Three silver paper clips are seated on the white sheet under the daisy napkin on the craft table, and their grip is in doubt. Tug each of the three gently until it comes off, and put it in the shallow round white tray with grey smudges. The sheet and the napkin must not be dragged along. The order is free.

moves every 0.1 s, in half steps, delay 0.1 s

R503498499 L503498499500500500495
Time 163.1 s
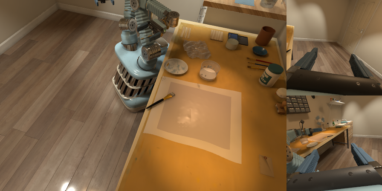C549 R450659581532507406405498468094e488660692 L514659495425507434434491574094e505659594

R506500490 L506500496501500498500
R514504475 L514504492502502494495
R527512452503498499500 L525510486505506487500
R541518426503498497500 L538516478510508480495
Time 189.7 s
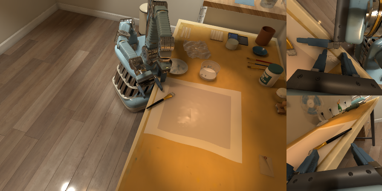C549 R531708431544515411411523460094e478708558 L542708460500600496466504594041e535644542

L501504503
hold
L502500501
hold
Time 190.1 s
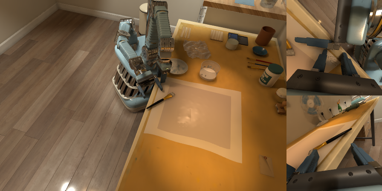C549 R531708431544515411411523460094e478708558 L542709460500600496466504594041e535644542

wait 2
L501498503498500499497
L501498503498500499496
hold
L500498500500500500497
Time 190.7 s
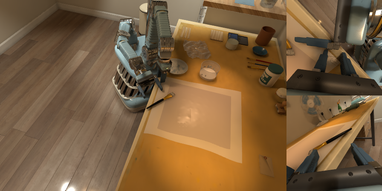C549 R531708431544515411411523460094e478708558 L542709460500600495466505594037e535644542

hold
L500498500500500500497
hold
hold
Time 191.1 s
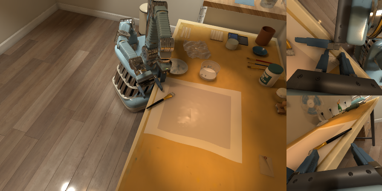C549 R531708431544515411411523460094e478708558 L542709460500600495466504594032e535644542

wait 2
L500496504
L499496508
L498498512e488498508
L498498512500500500497
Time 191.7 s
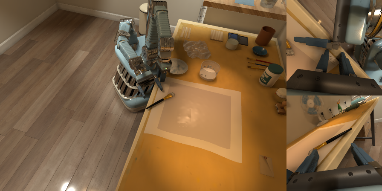C549 R531708431544515411411523460094e478708558 L542709461500600495466504594031e534644543

L498498512500500500496
L498498512
L498496510500500500503
hold
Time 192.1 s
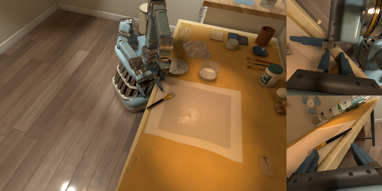C549 R531708431544515411411523460094e478708558 L542709463500600495466505594027e533644545

L499498502
hold
R501496503500500500500 L501496503
L501496503
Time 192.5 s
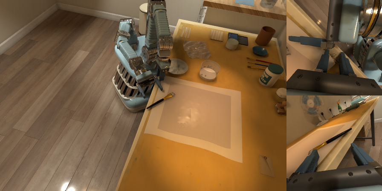C549 R531708431544515411411523460094e478708558 L541709463500600495466504594030e533644545

hold
R500496504
hold
hold
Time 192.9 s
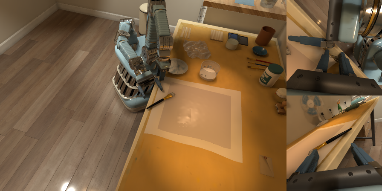C549 R531708431544515411411523460094e478708558 L541709463500600495466504594030e533644545

hold
L501498503500500500509
hold
hold
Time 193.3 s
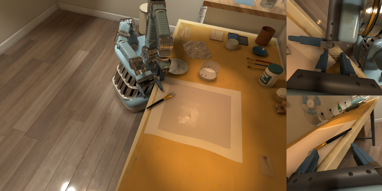C549 R531708431544515411411523460094e478708558 L541709463500600496466504594039e533644545

hold
L500496500500500500504
L500492500
L501488503500500500506
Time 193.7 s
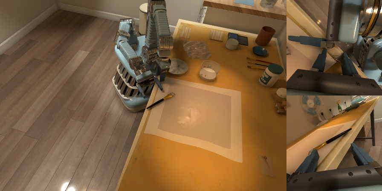C549 R531708431544515411411523460094e478708558 L541709463500600496466504594043e533644545

L502484507500508500500
L500482511503520499500
L499484515504530500500
L499488515506534500500
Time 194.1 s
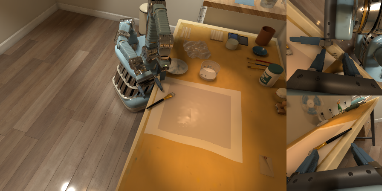C549 R531708431544515411411523460094e478708558 L541706464500600497474503597049e533644546

L501494513506524500500
hold
hold
L499498502500502500500
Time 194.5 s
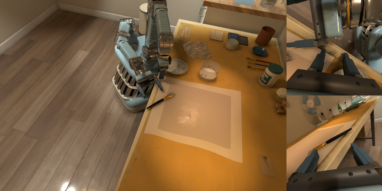C549 R531708431544515411411523460094e478708558 L541706466500600500487500599049e534644546

hold
hold
R501500503 L505496508499502502460
R501502503 L511498517499504502460
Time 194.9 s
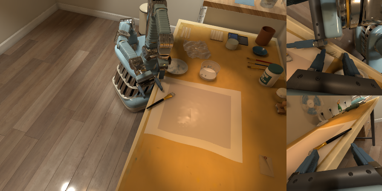C549 R531708431544515411411523460094e478708558 L542706466500600500489500599049e535644546

R500504504 L515498523499508502460
R501506503 L517500524500508500471
R501508503 L514504518500506500500
R501510503 L510506512
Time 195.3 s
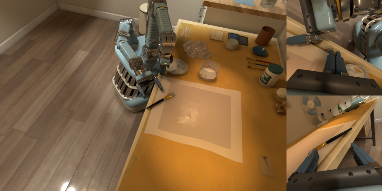C549 R531708431544514411412524460094e478708558 L544706470499600500494500600003e534644550

R501510503 L506508507
L503508503
R501510503 L501506503
L499504502
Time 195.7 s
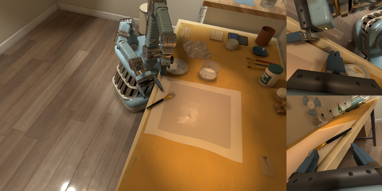C549 R531709431544514411412525460094e478708558 L545708471499600500494500600003e534644550

L500500506
L499500513
L498500521
L499500525
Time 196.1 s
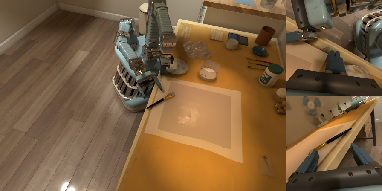C549 R531709431544513411412525460094e478708558 L545709472499600499494501600003e534643551

L499500525
L498500521
hold
hold
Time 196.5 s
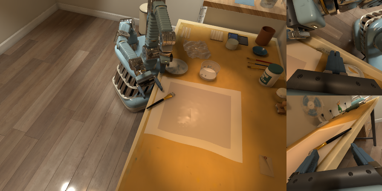C549 R531709431544513411412525460094e478709558 L544709476499600499494501600003e532644555

hold
hold
L500500511
L500500517
L498500521
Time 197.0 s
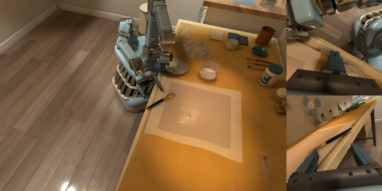C549 R531709431544513411412525460094e478709558 L544709477499600499494501600003e532644556

L498500521
L499494515
L500488506500502500500
L494486493500514500500
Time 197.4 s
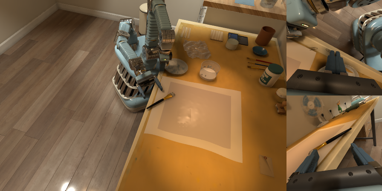C549 R531709431544513411412525460094e478709558 L544708480499600500494500600004e531644559

L488488487499526502537
L486492482499536502500
L487496482497534501500
L491498490497524501500
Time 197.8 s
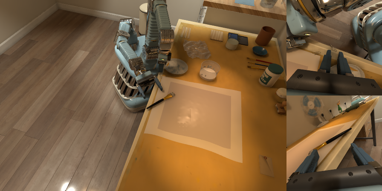C549 R531709431544513411412525460094e478709558 L542707477498600499512501599028e534644557

hold
hold
hold
hold
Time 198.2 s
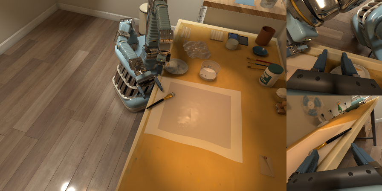C549 R531709431544513411412525460094e478709558 L541707476498600499520502598041e535644557

hold
hold
hold
hold
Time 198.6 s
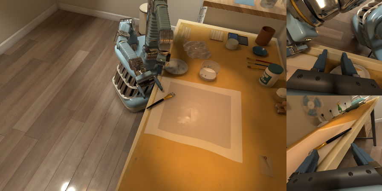C549 R531709431544513411412525460094e478708558 L541707476498600499519502598041e535644557

hold
L500496494500486500460
L501494485501474498500e486498480
L504496474501464498500
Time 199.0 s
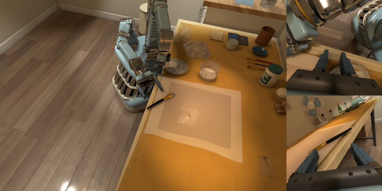C549 R531709431544513411412525460094e478709558 L541707475498600499514502599028e535644556

L505496465500462500500
L503500458500460500500
L502500460500462500500
L503502469501464498500
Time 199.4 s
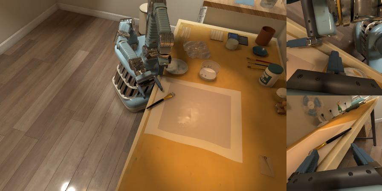C549 R531709431544513411412525460094e478708558 L541707468499600499487501599000e534643549

L503502480501468498500
L501504492500478500500
L500504500
L499504502
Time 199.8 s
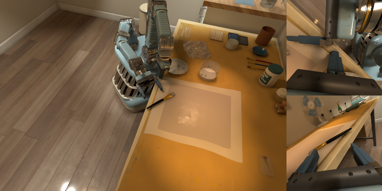C549 R531709431544513411412525460094e477708558 L542708464499600500468500595000e534644544

L501502503500502500500
L500500506500506500500
L500500511500512500500
L500500517500524500500
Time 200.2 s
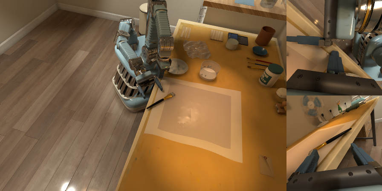C549 R531709431544513411412525460094e478708558 L542709464499600500471500596000e534644544

L499500519500532500500
L501500515500524500500
hold
L500500504
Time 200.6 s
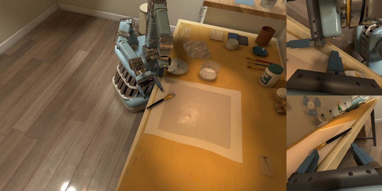C549 R531709431544513411412525460094e478708558 L541709467499600499487501599000e534644547

hold
hold
L501496503
L501494503
L501490503
